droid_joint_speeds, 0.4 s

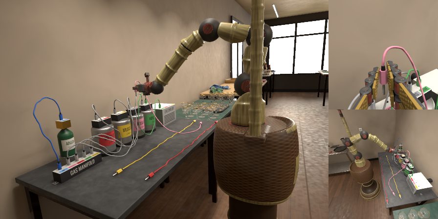R joints -7 -11 77 71 -134 52 -27, 763 -67 1114, 88 -46 -8, -47 -88 -4, 16. Torso joints 209. Base. Camera -141 1105 1265, 50 -84 -21, -87 -50 -6

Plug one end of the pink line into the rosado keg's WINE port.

[0.15, 0.51, 0.03, -0.42, -0.35, 0.11, 0.19, 1.00, 0.000, 0.000, 0.000, 0.000]
